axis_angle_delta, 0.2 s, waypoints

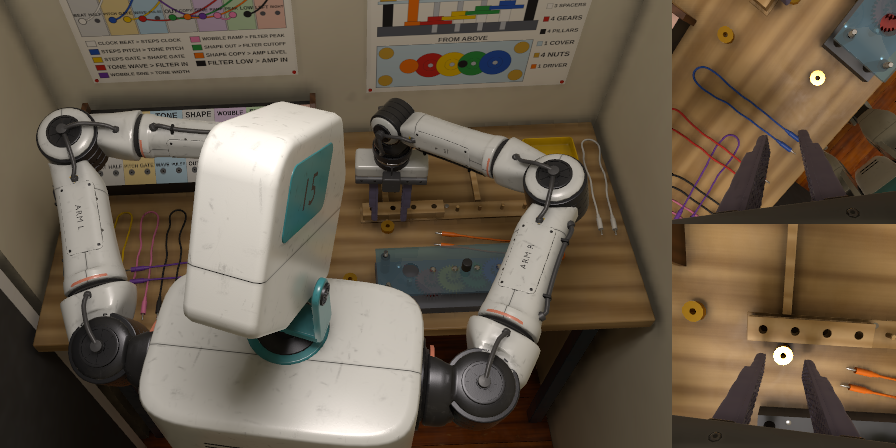R 504 -98 60, -1 0 -100, 8 -100 0, 45. L 360 60 148, 0 0 -100, -57 -83 0, 36. Base. Camera -299 -128 1178, 56 10 -82, 13 -99 -3

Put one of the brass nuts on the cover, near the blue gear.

right position: 0.1 0.0 -0.2; rotation: 0.52 -0.85 0.05 0.3
left position: 0.0 0.0 0.0; rotation: -0.81 -0.53 0.24 0.1
